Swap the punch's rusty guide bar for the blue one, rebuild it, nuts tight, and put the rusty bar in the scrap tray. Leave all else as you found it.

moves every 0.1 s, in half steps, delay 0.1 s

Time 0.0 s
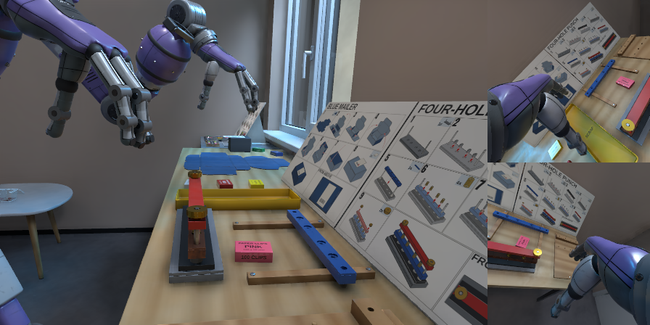C511 R460507340500600500596500472096t515488623i521606624m504606625r487607622e387514346 L491499430500600500404500528096t515512623i521394624m504394625r487393622e419501463

hold
B500499504
B501496516
B503492532
B505489547
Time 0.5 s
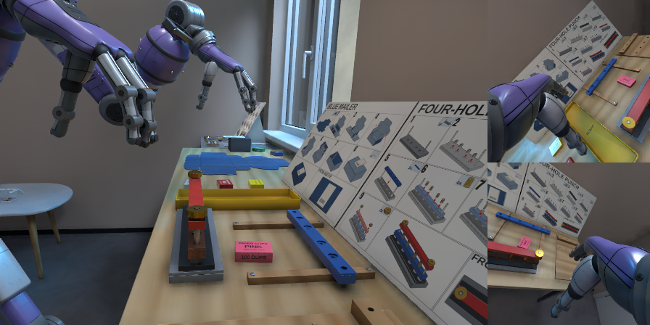C511 R461507343500600500597500476096t515488623i521606624m504606625r487607622e389514346 L488500434500600500403500524096t515512623i521394624m504394625r487393622e416501464

B506486559
B507484567
B507482573
B507483573
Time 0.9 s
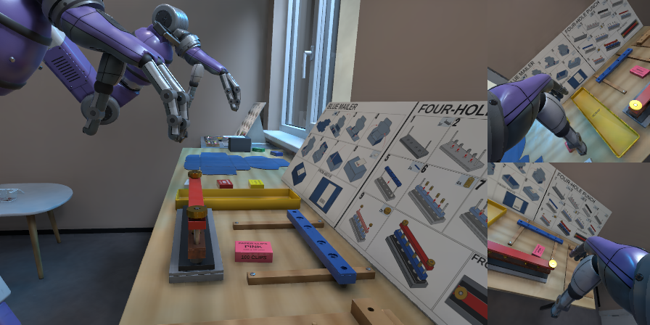C511 R468507356500600500600500495096t515488623i521606624m504606625r487607622e396514344 L477499450500600500400500505096t515512623i521394624m504394625r487393622e399501466

B507484567
B507486561
B505488551
B503491537
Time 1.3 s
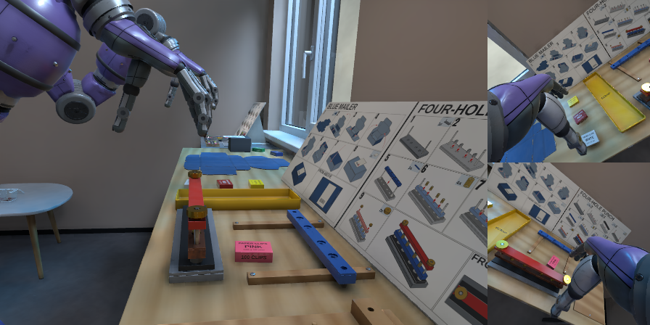C511 R471507367500600500599500512096t515488623i521606624m504606625r487607622e402514344 L465499462500600500401500488096t515512623i521394624m504394625r487393622e387501465

B502495521
hold
hold
hold
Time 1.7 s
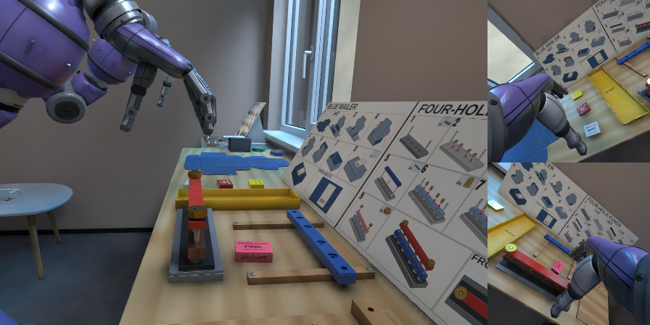C511 R472507371500600500599500517096t515488623i521606624m504606625r487607622e404514344 L460500465500600500401500483096t515512623i521394624m504394625r487393622e381501464

hold
hold
hold
hold
hold
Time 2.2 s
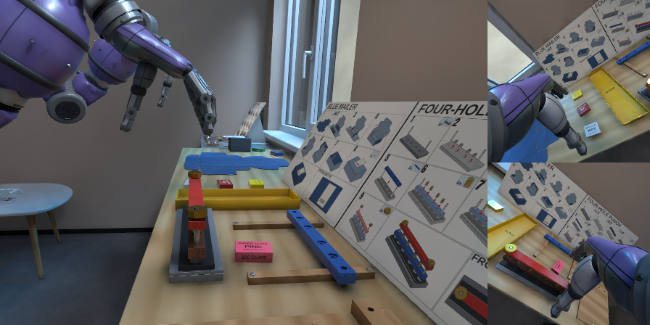C511 R472507371500600500599500517096t515488623i521606624m504606625r487607622e404514344 L460499465500600500401500483096t515512623i521394624m504394625r487393622e381501464

Li501500500r500507501
Li502500500m501500500r500533498
Lm502500500r502561474
Li502500500r502554453
Lr504529451
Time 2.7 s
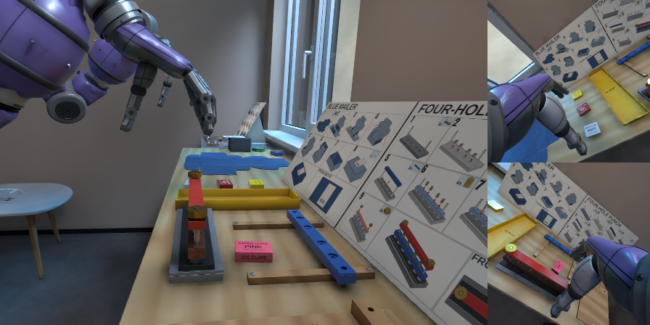C511 R472507371500600500599500517096t515488623i521606624m504606625r487607622e404514344 L460499465500600500401500483096t515512623i523394624m505394625r486445608e381501464

Lr502507473
Lr500502492
Lr500500495
hold
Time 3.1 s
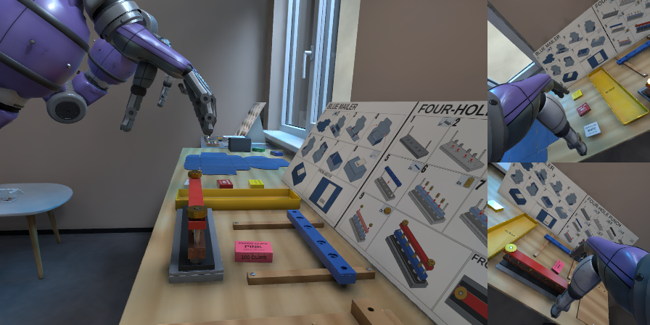C511 R472507371500600500599500517096t515488623i521606624m504606625r487607622e404514344 L460499465500600500401500483096t515512623i524395624m506394625r490460569e381501464

Ri501500500r500494501
Ri502500500m501500500r500467498
Rm502500500r502438474
Ri502500500m502500500r502445453
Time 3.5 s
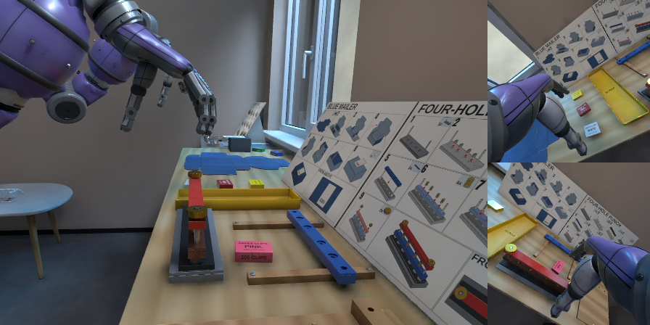C511 R472507371500600500599500517096t515488623i523605624m505606625r486569618e404514344 L460499465500600500401500483096t515512623i524395624m506394625r490460566e381501464

Rr504471450
hold
Rr500499489
Rr500500496
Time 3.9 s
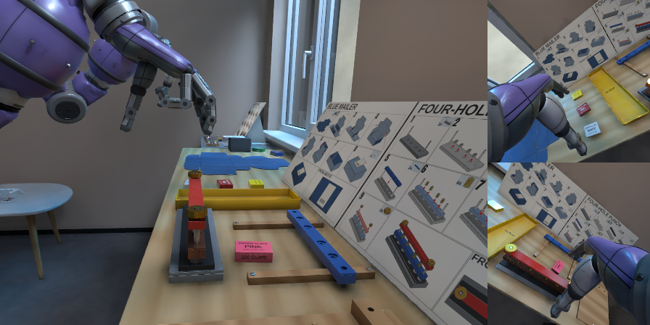C511 R472507371500600500599500517096t515488623i524605624m506606625r490540569e404514344 L460499465500600500401500483096t515512623i524395624m506394625r490460566e381501464

hold
R505494504501498497500e508500494
R513486511502494490500e519502481
R520478521502490483500e533502469
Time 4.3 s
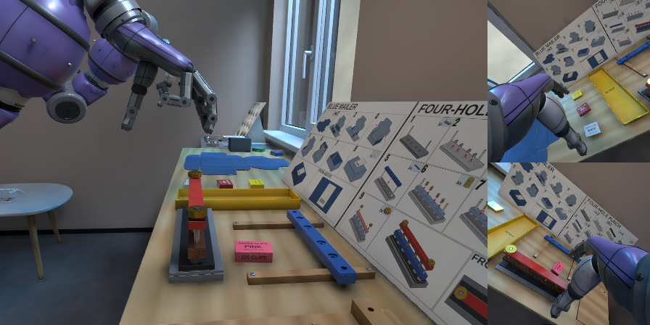C511 R473506372502600500598498518096t515488623i524605624m506606625r490540566e405514344 L460499465500600500401500483096t515512623i524395624m506394625r490460566e381501464

R525472530502488478500e544500456
R526466536503482476500e559494441
R525466539503478476500e570488426
R521474539504476478500e577478416
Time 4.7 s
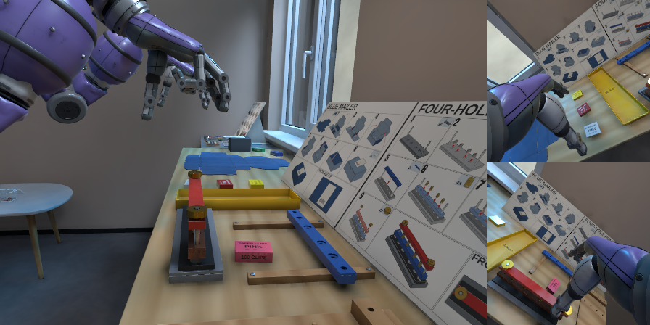C511 R478500379517598503594482529096t515488623i524605624m506606625r490540566e414514335 L460499465500600500401500483096t515512623i524395624m506394625r490460566e382501464

R516486534502476483500e580468407
R511500524501476488500e581456398
R507516505498480496500e575444394
R506530486496484505500e568432389
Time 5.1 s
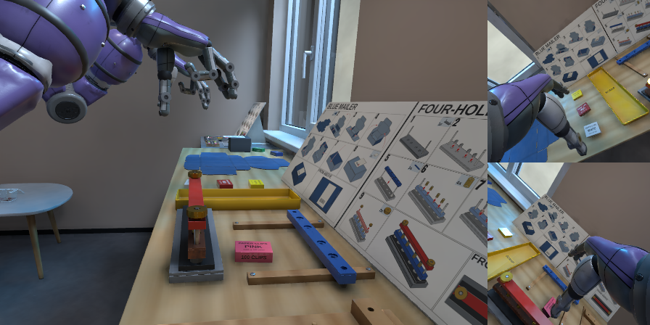C511 R482498385528596507586472544096t515488623i524605624m506606625r490540566e431507317 L460500465500600500401500483096t515512623i524395624m506394625r490460566e381501464

R509540466495492512500e557422390
R510546447496500518500e542418396
R512544433496508522500e528418403
R512540421496514522500e516420412
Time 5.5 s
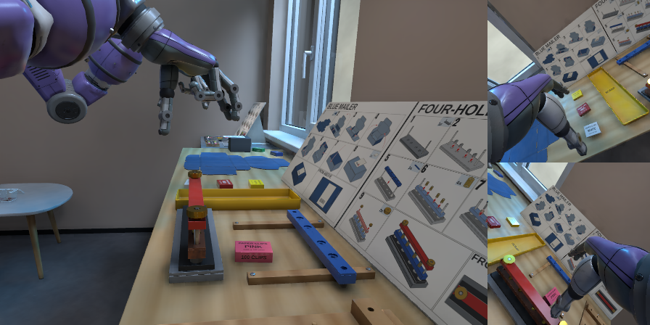C511 R483507377519598503586481548096t515488623i524605624m506606625r490540566e444492295 L460499465500600500401500483096t515512623i524395624m506394625r490460566e381501464

R512532421498518522500e505428425
R509526427500518521500e499440439
R506518435500518516500e496448450
R502512453499514512500e495464466
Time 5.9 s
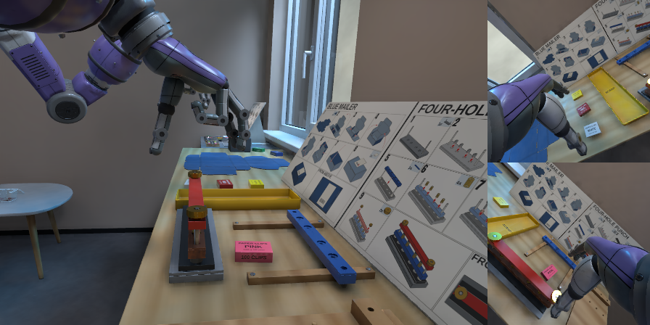C511 R485513361505600500593496536096t515488623i524605624m506606625r490540566e446477278 L460500465500600500401500483096t515512623i524395624m506394625r490460566e381501464

R503504471499510507500e497478481
hold
hold
hold
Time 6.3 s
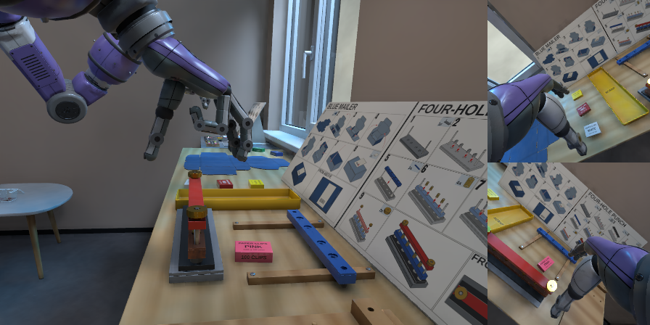C511 R486514355500600500595500531096t515488623i524605624m506606625r490540566e445471274 L460499465500600500401500483096t515512623i524395624m506394625r490460566e382501464

R500500500
L505500493500504500500
L513498482502512499500
L524496469501520497500e516492505
L534494453501530497500e523488508
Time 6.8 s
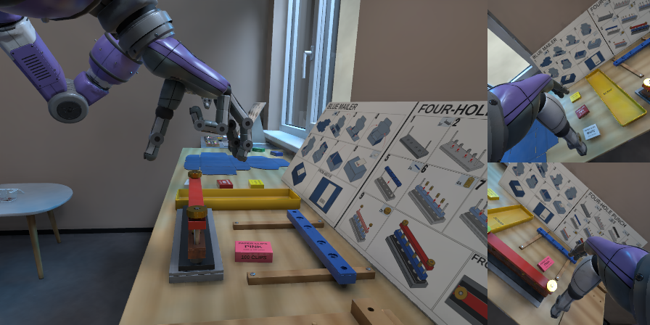C511 R486514355500600500595500531096t515488623i524605624m506606625r490540566e445472274 L463499462501600501400501491096t515512623i524395624m506394625r490460566e383500465

L539494438503538496500e530484509
L544494425502546495500e534482509
L542494417502550495500e537478510
L539496407502556495500e542472511
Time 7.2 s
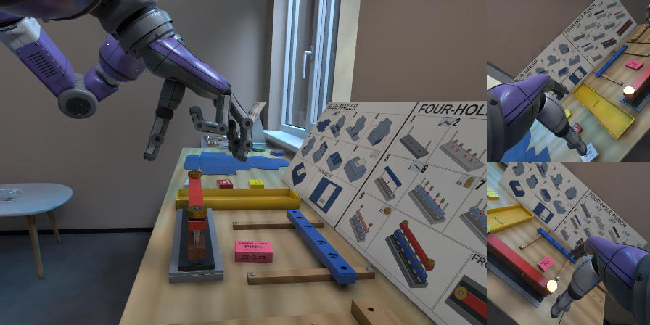C511 R486514355500600500595500531096t515488623i524605624m506606625r490540566e445471274 L471498449503600502402503518096t515512623i524395624m506394625r490460566e389497466

L533498401504558495500e543468513
L526504400503560496500e543464513
R500500500 L520508401501560497500e542458516
L511512410501558497500e540456515
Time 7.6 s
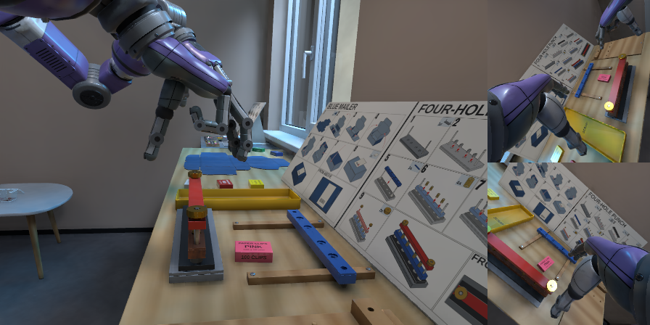C511 R486514355500600500595500531096t515488623i524605624m506606625r490540566e445471274 L478499426507600503421504562096t515512623i524395624m506394625r490460566e401488470

L503516421500552500500e535454515
L497522431499548503500e534450516
L494528446500542504500e529450516
L491530462500538504500e524450515
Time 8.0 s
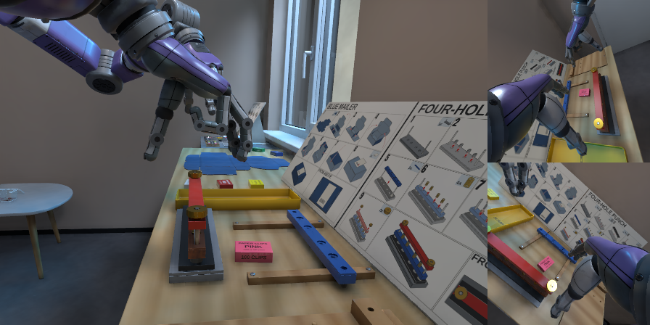C511 R486515355500600500595500531096t515488623i524605624m506606625r490540566e445471274 L479502413506600502444502583096t515512623i524395624m506394625r490460566e407480472

L490530473497532504500e519452515
L492530486497524504500e515454515
L494528497498518505500e511458512
L496524505498512505500e508460511
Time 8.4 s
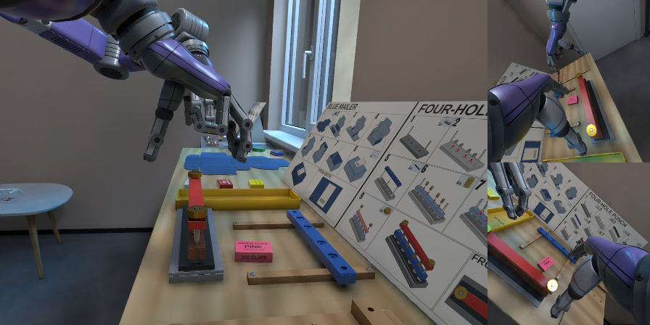C511 R486514355500600500595500531096t515488623i524605624m506606625r490540566e445472274 L477509408503600501464500593096t515512623i524395624m506394625r490460566e411468476

L498522508499508503500e505466509
L498520513499506503500e502472508
L499514512e501476506
L500512509e503484505
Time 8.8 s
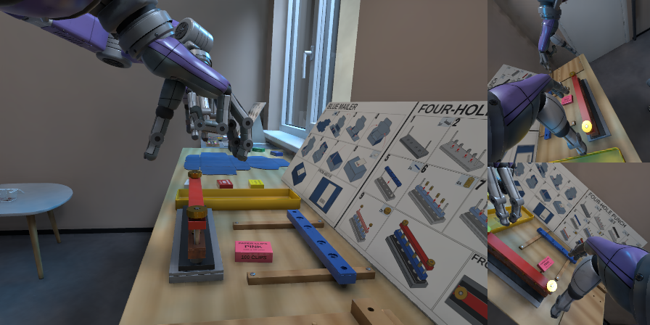C511 R486514355500600500595500531096t515488623i524605624m506606625r490540566e445471274 L476514410501600500469500595096t515512623i524395624m506394625r490460566e412462477

L501506506e502488504
L500504504501500502500
hold
hold
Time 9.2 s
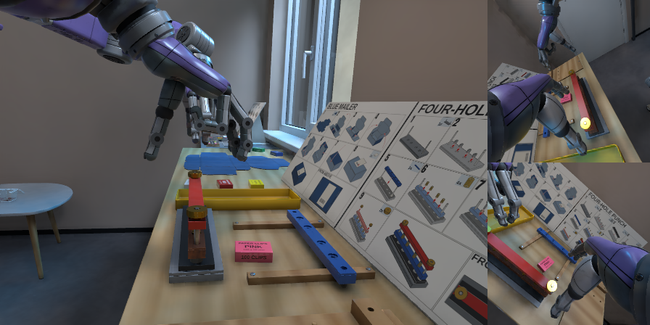C511 R486514355500600500595500531096t515488623i524605624m506606625r490540566e445472274 L476514411500600500469500595096t515512623i524395624m506394625r490460566e412460478

hold
L500498500
R500498500
Re504504498 L500498500e500504504
R500498500e508510498 L500498500e501510506
R500498500e511518499 Le504516507
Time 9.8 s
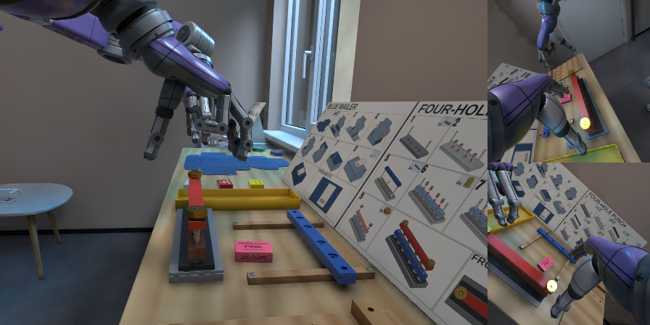C511 R486514355500600500595500531096t515488623i524605624m506606625r490540566e445472274 L476514411500600500469500595096t515512623i524395624m506394625r490460566e412461478

Re511520499 Le504518507
Re513524500 Le504522507
Re516524500 L500496500e505524509
Re516528500 Le506528508
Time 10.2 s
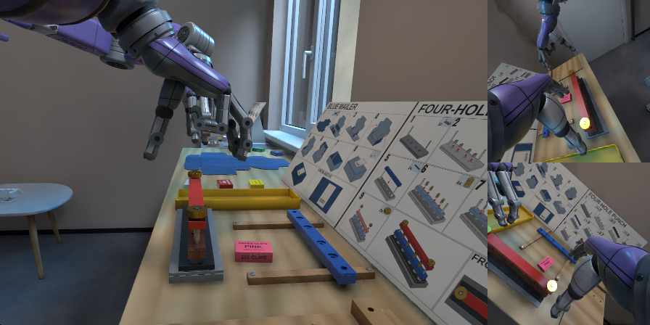C511 R486514355500600500595500531096t515488623i524605624m506606625r490540566e448476274 L476514411500600500469500595096t515512623i524395624m506394625r490460566e413465479

Re517528502 Le506528508
Re517528502 Le507528505
Re518528504 Le507528505
Re516528505 Le507528505
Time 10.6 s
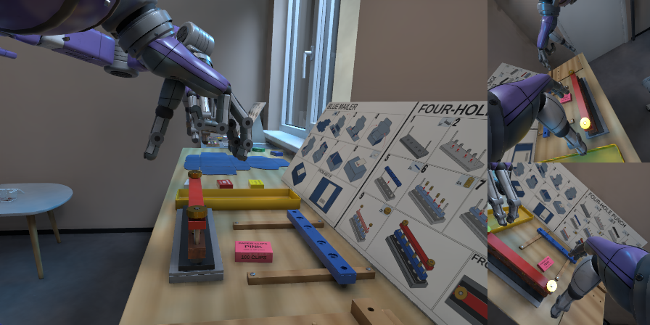C511 R486514355500600500595500531096t515488623i524605624m506606625r490540566e452483274 L476514411500600500469500595096t515512623i524395624m506394625r490460566e415472481

Re516526505 L500500500e506528503
Re516526505 Le506528503
Re516524505 Le508526502
R500500500e514524506 Le508524502
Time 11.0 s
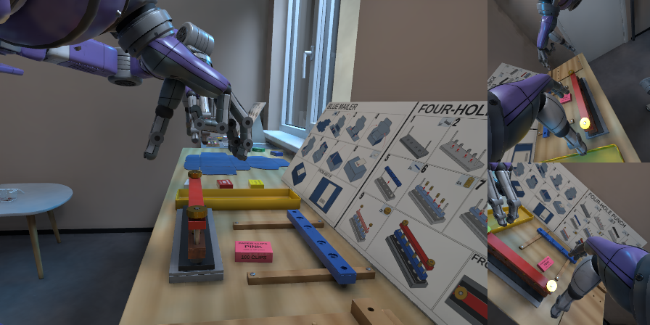C511 R486514355501600500595500531096t515488623i524605624m506606625r490540566e455489276 L476514411500600500469500595096t515512623i524395624m506394625r490460566e416478482

Re514522506 Le508524502
R500502500e514522506 L500502500e508526502
Re514520506 Le507522501
Re512516505 Le507516501
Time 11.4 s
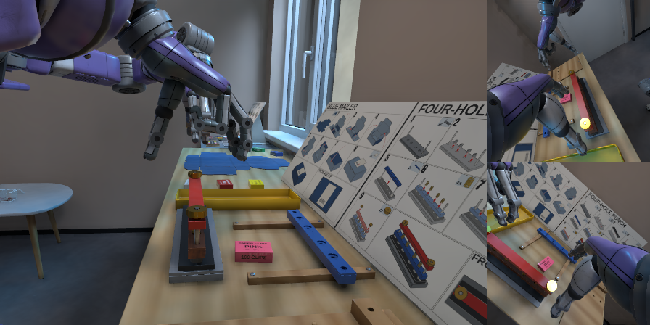C511 R485514355500600500595500531096t515488623i524605624m506606625r490540566e458492277 L476514411500600500469500595096t515512623i524395624m506394625r490460566e418482482

R500502500
Re503506501 L500502500e503506501
hold
R500502500501500502500
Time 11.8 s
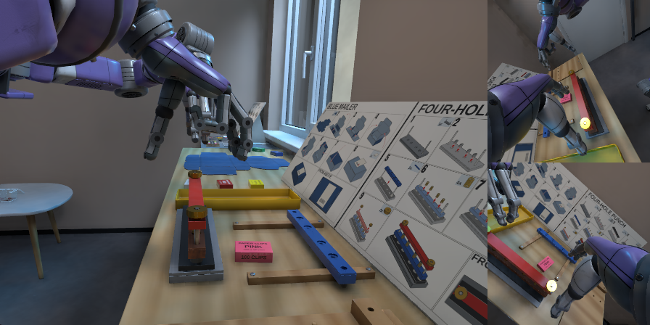C511 R486514355500600500595500531096t515488623i524605624m506606625r490540566e459495278 L476514411500600500469500595096t515512623i524395624m506394625r490460566e418484482

hold
R500502500
hold
Rt500502501i500495501m500498500 Lt500498501i500505501m500502500
R500506500500496500500t500507501i500489501m500492500 L500512500500496500500t500493501i500511501m500508500
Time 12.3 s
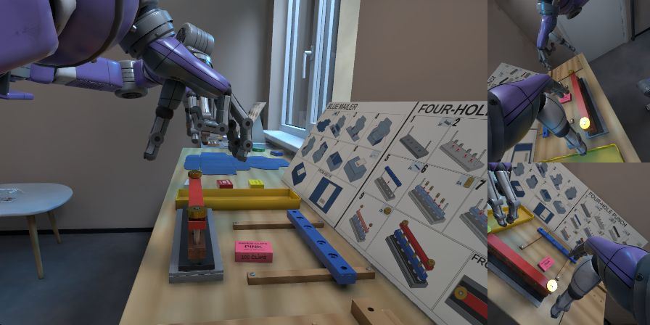C511 R486514355500600500595500531096t515488623i524605624m506606625r490540566e459495277 L476514411500600500469500595096t515512623i524395624m506394625r490460566e418484482

R500510500500490500500t500511501i500486501m500488500 L500530500500490500500t500489501i500514501m500512500
R500520500500482500500t500513501i500488500m500488500 L500556500500478500500t500487501i500512500m500512500
R500530500500472500500t500512500i500489500m500488500 L502576499499470498500t500488500i500511500m500512500
R500536500500466500500t500512500i500489500m500488500 L499574498497472499500t500488500i500511500m500512500
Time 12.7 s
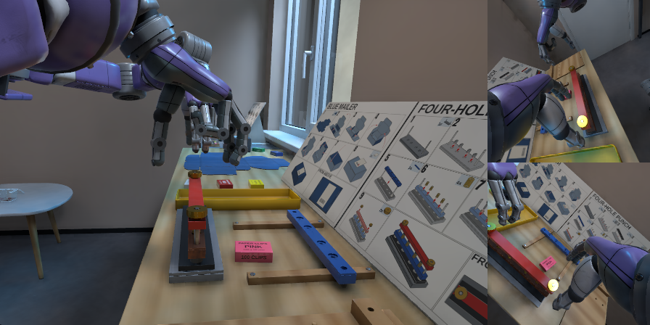C511 R486517355500600500593500538079t515499624i524591626m506595625r490540566e458496276 L476521411500600500461500592079t515501624i524409626m506405625r490460566e416487483

R499540498500462500500t500512500i500489500m500488500 L500558500498480501500t500488500i500511500m500512500
R499540498500462500500t500512500i500489500m500488500 L500538500500490500500t500488500i500511500m500512500
R500540500502462499500t500511500i500495500m500490500 L500526500t500489500i500505500m500510500
R500538500502464499500t500503500i500496500m500495500 L500514500t500498500i500504500m500505500
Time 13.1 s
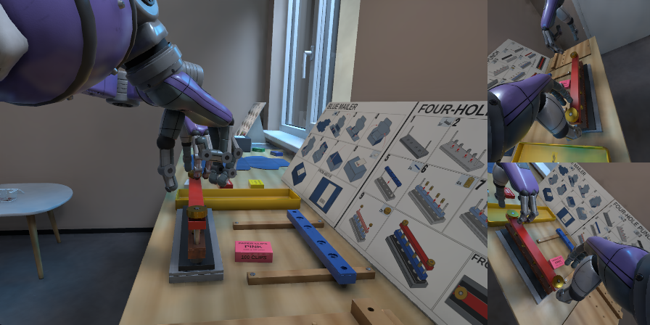C511 R485526355500600499577500564046t515515625i524575626m506578625r490540566e451500269 L476534411500600499447500585046t515485625i524425626m506422625r490460566e413492484

R500534500500468500500t500502500m500497500 Lt500498500m500503500
R502528499500478500500t500501500i500497500 Lt500499500i500502500
R502522499500486500500t500509499i499495499m500495499r500500498 Lt500489498i499506499m500505498r500500498
R500520500t500501500i500500499m500499500r499500500 Lt501481496i499510498m500509497r500500497
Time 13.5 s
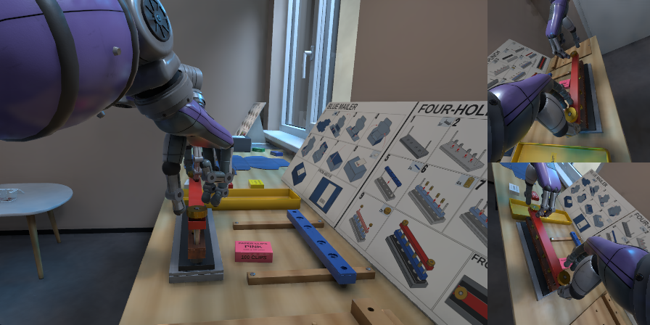C511 R486532355500600500564500577040t515519625i524573626m506574625r490540566e448501267 L477534411501600499447502585040t515482625i524426625m506426625r490460566e413492484

R500518500t499500500i500502500r500500501 Lt500501500i500501500m500499500r500500501
R500512500t500497500r500500501 Li500498501r500500502
Rt500499500m500501500 Lt500508501i500495501
R500508500i501504501 Lt500503501i501494502
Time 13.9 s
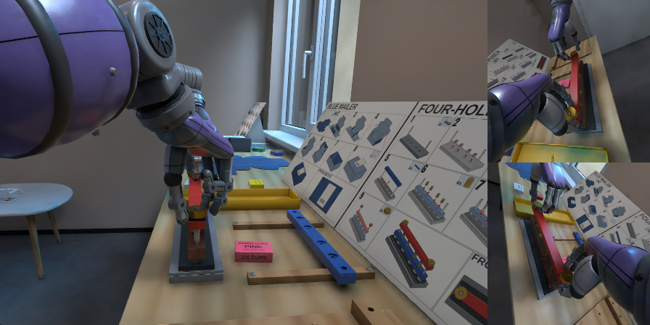C511 R485534355501600500561499579035t515521624i523570624m506572625r490540566e447502266 L476534411501600499447501585032t515477624i523431624m506429624r490460566e412492484

Rt500502500i501501501m500498500 Lt500498500i501498501m500501500
Rt500508500i500495501m500492500 Lt500491500i501505501m500507500
Rt500512500i500491501m500488500 Lt500487500i500509501m500511501
Rt500509500i500493500m500492500 L498508501t500489500i500506500m500511500
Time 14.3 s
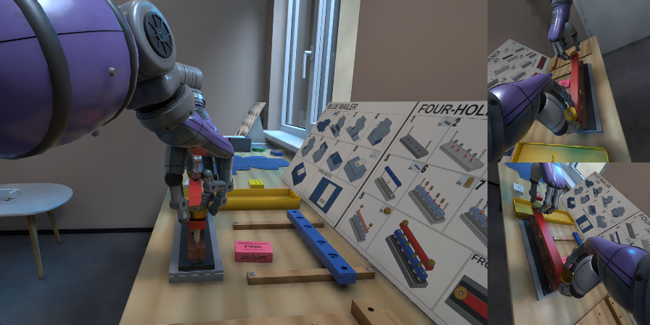C511 R486534355501600501561499579028t515525624i524568625m506568625r490540566e447502266 L477534411501600499447502585028t515475624i524433625m506431625r490460566e413492484

Rt501507498i500497499m500499499r500500499 Lt500501500i500507500m500505500
Rt502518494i499493497m500496496r500500497 Lt500493498i499506498m500502499
R499510498t503530488i498489496m499489494 Lt502480493i498510497m500508496r500500498
Rt504531487i498487496m499487494r500500497 Lt504467487i498515494m500513493r500500497
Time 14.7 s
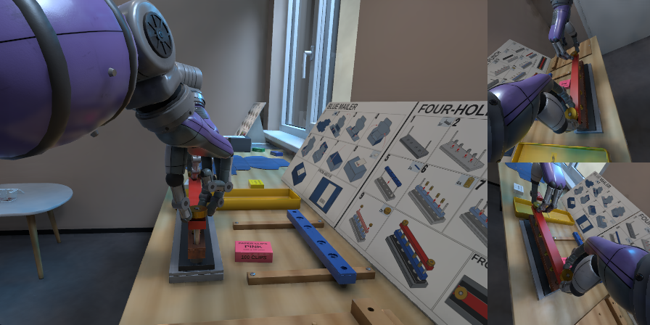C511 R485534355501600501561499579020t515529624i524564624m506564624r490540564e447502266 L477534411501600499447502585021t515474625i524437626m506437625r490459566e413492484

R500508500498496501500t504532487i498485496m500485494r500500497 L499510503503498501500t505463484i498516494m500516492
R502508499498480501500m500485494 L500508500501480502500i497516494r500500497
R502508499498462501500t502532487r500500497 L498508501501462502500t504465485m499515493r500500497
R500508500498450501500t501532486i498486495 L498508501501452502500e495494503
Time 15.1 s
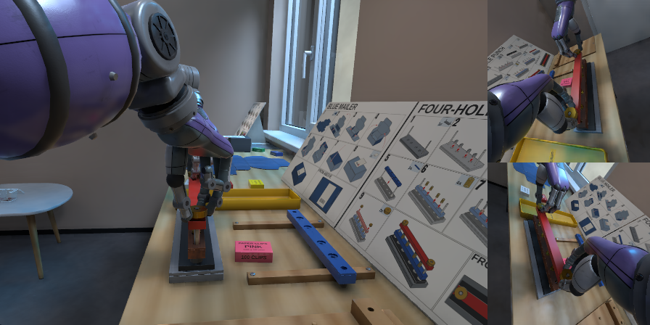C511 R486534355501600501554499584019t518529624i523563625m506562624r490540561e447502266 L476534411501600499439502579018t514471624i524439625m507438625r490459562e412492485

R498508501497446504500m500487494r500501497 L501508502501448502500r500500497
R496508502497446504500 L502508504501448502500t510466486i497514495
R496508502498446501500t499531487i499483495m500489495r500501498e516496514 L502508504503448501500t513467487r500499497
R495508503498444501500 L502508504503446501500t515469488i498512496r500499497
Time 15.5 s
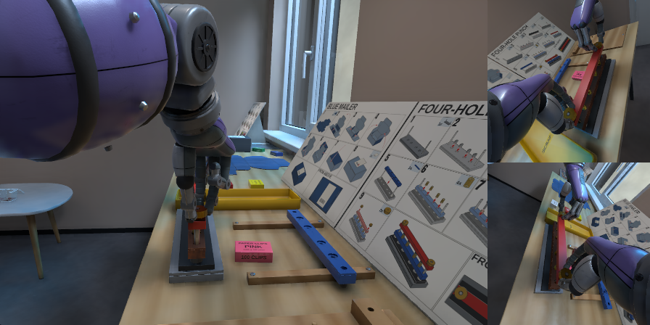C511 R486534355501600501515499599017t521531624i523566625m506559623r490542557e449501267 L476534410501600499413501549016t506470623i524440624m507437625r490459559e412492485

R492510502496446502500t495530487i499483495r500501499 L502508504501448502500t517470488m498515493
R492510502496444502500 L500508504501448502500t519471489i498510497r500499498
R492510502496442502500t492530487i498482494m501492496r500501499 L500508504502446504500t521472489i497509497
R491510500496444502500t490529487i498483495 L500508504502446504500t521472490m500514494r500499499
